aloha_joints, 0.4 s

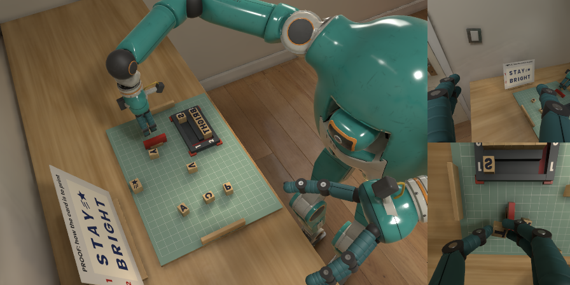R joints 67 91 -43 95 96 -93 -55, 463 -450 79, -7 0 -100, 20 98 -2, 17, tips 0 -18 145, 12 14 145, -12 19 147. L joints 79 76 -14 130 -109 66 -50, 519 135 382, 77 -54 -35, -58 -82 0, 126, tips 0 75 145, 12 -74 147, -12 -74 147. Torso joints 419. Base. Camera 760 251 904, -38 -49 -78, -75 66 -5
[1.370, 1.323, -0.236, 2.265, -1.903, 1.147, -0.878, 1.00, 0.000, 0.075, 0.145, 0.012, -0.074, 0.147, -0.012, -0.074, 0.147, 1.173, 1.596, -0.756, 1.664, 1.670, -1.616, -0.968, 0.14, 0.000, -0.018, 0.145, 0.012, 0.014, 0.145, -0.012, 0.019, 0.147, 0.419, 0.000, 0.000, 0.000]

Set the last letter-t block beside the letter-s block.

[1.371, 1.323, -0.236, 2.264, -1.903, 1.148, -0.878, 1.00, 0.000, 0.075, 0.145, 0.012, -0.074, 0.147, -0.012, -0.074, 0.147, 1.084, 1.734, -0.744, 1.887, 1.783, -1.567, -0.086, 0.03, 0.000, -0.016, 0.144, 0.012, 0.015, 0.145, -0.012, 0.012, 0.145, 0.419, 0.000, 0.000, 0.000]
